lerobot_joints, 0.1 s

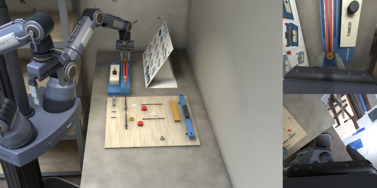R joints -19 8 3 64 -21 115 14, 380 -230 521, 0 0 -100, 0 -100 0, 110. L joints 92 42 10 56 -9 63 -150, 91 774 87, 0 0 -100, -92 -38 0, 31. Torso joints 594. Base. Camera 1055 -919 1138, -37 74 -56, 89 45 0
{"right_j1.pos": -19.1, "right_j2.pos": 8.0, "right_j3.pos": 3.0, "right_j4.pos": 63.9, "right_j5.pos": -20.9, "right_j6.pos": 114.6, "right_j7.pos": 14.4, "right_grip.pos": 100, "left_j1.pos": 91.7, "left_j2.pos": 41.6, "left_j3.pos": 10.0, "left_j4.pos": 56.4, "left_j5.pos": -9.2, "left_j6.pos": 62.7, "left_j7.pos": -150.1, "left_grip.pos": 28, "t1.pos": 593.6, "forward.pos": 0.0, "left.pos": 0.0, "turn_left.pos": 0.0}

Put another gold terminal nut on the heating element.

{"right_j1.pos": -19.1, "right_j2.pos": 7.9, "right_j3.pos": 3.0, "right_j4.pos": 63.9, "right_j5.pos": -20.9, "right_j6.pos": 114.5, "right_j7.pos": 14.3, "right_grip.pos": 100, "left_j1.pos": 91.5, "left_j2.pos": 40.0, "left_j3.pos": 10.1, "left_j4.pos": 57.3, "left_j5.pos": -9.1, "left_j6.pos": 63.4, "left_j7.pos": -149.9, "left_grip.pos": 28, "t1.pos": 593.7, "forward.pos": 0.1, "left.pos": 0.1, "turn_left.pos": 0.0}
